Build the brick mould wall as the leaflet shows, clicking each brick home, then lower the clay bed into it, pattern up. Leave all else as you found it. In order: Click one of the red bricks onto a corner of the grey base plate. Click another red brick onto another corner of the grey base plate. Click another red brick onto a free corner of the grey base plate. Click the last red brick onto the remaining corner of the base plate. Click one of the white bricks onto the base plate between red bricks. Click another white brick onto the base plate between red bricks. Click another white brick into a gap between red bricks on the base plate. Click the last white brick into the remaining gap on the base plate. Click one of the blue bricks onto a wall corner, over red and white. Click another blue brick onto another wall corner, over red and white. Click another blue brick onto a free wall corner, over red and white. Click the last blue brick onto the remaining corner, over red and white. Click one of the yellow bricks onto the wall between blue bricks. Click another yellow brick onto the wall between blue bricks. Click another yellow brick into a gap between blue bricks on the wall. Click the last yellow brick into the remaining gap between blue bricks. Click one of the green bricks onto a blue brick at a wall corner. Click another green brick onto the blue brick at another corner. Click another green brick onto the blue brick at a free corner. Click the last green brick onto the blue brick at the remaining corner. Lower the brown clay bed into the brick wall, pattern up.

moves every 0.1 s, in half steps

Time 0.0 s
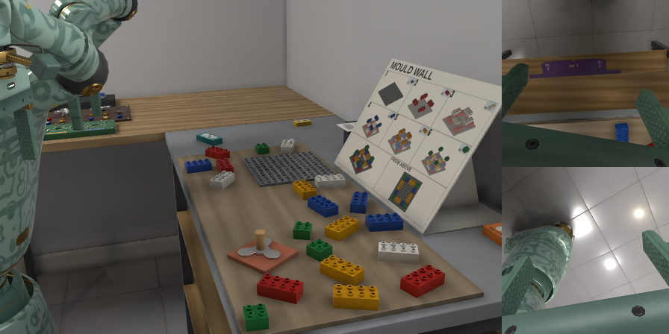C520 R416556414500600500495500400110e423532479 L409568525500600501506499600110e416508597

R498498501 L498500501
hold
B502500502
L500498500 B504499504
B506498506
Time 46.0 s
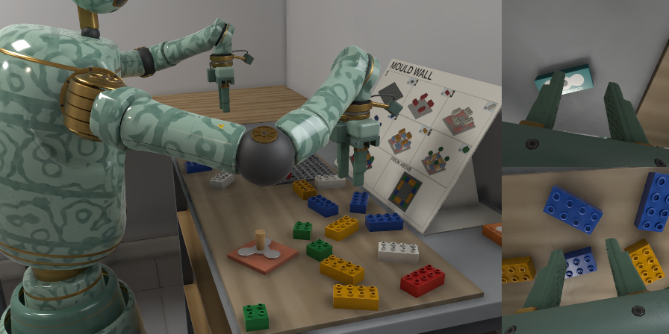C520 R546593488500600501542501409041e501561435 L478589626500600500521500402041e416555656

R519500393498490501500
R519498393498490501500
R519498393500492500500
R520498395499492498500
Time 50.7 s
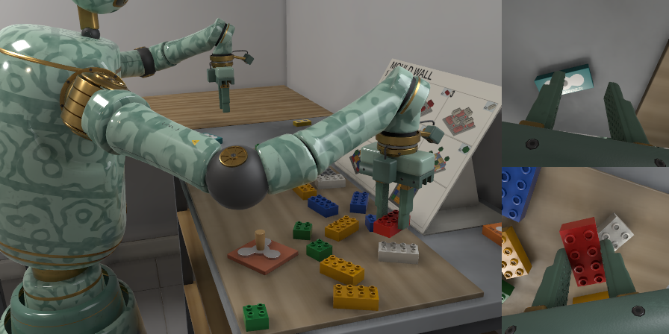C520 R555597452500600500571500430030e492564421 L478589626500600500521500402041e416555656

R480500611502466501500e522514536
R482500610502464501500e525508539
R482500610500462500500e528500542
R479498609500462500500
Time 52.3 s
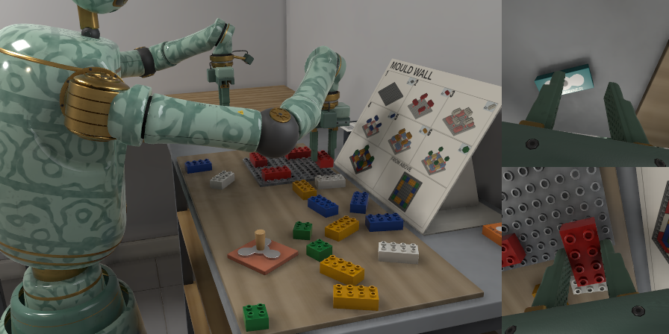C520 R538599543499600500598501520030e507564478 L478589626500600500521500402041e416555656

R491524550501492498500
R494520524e491522527
R498510509
R500502500500500500500
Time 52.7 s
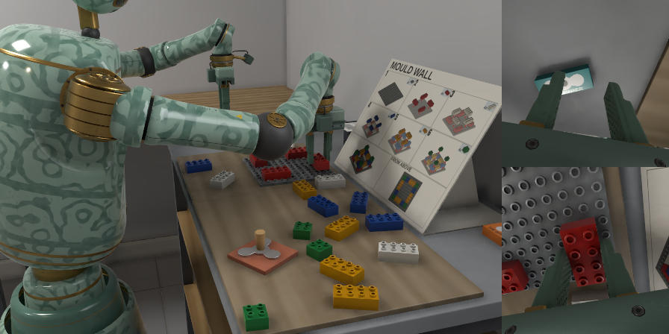C520 R537603549500600501597500522030e505568485 L478589626500600500521500402041e416555656

hold
hold
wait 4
R498506499
R498512501499498498500
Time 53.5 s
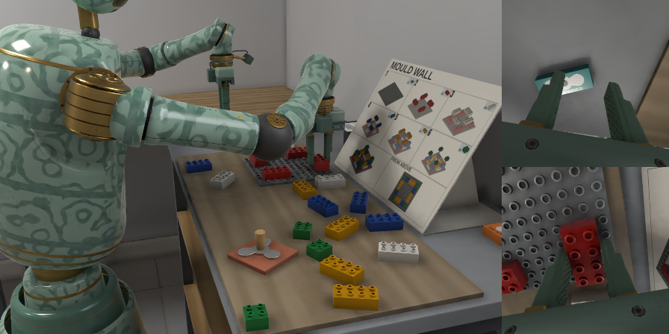C520 R537604548500600501597500523030e505568485 L478589626500600500521500402041e416555656

R498512501
R498506501
R496502499
R495500497
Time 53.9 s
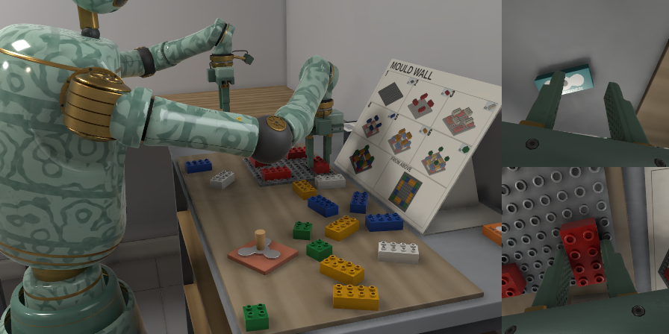C520 R537605548501600500597499523030e505569485 L478589626500600500521500402041e416555656

R497500497
R501500496
R502500499
R502500501
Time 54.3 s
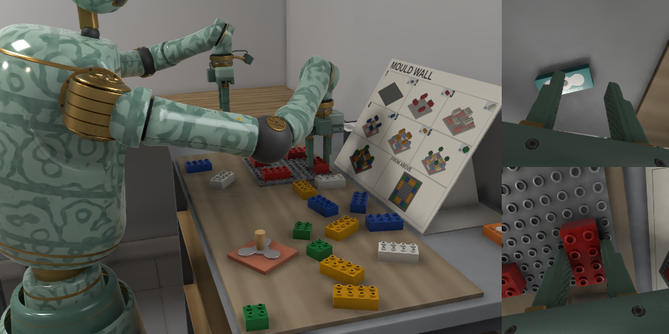C520 R537605548500600500597500523030e505569485 L478589626500600500521500402041e416555656

R501502502
R500504500
R499508498
R499512498
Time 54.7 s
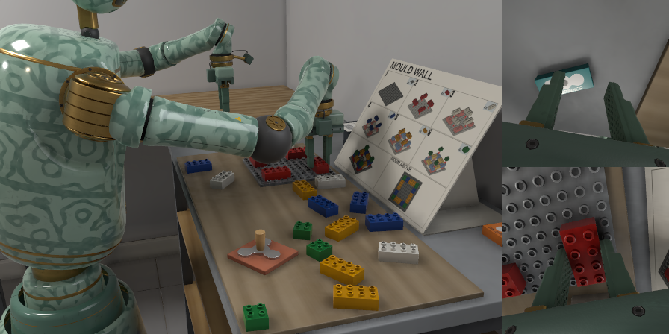C520 R537605548501600501597499523030e505569485 L478589626500600500521500402041e416555656

R499522498
R499528498
R499526498
R499522498
